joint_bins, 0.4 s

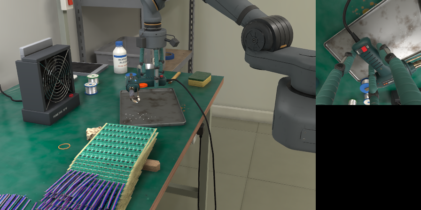R joints 26 3 54 66 -19 70 -85, 610 -302 97, 0 1 -100, -58 81 1, 59. Torso joints 826. Base. Camera 158 915 555, 31 -86 -40, -94 -33 -1

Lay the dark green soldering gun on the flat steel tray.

128 128 128 129 128 128 128 100 128 128 97 128
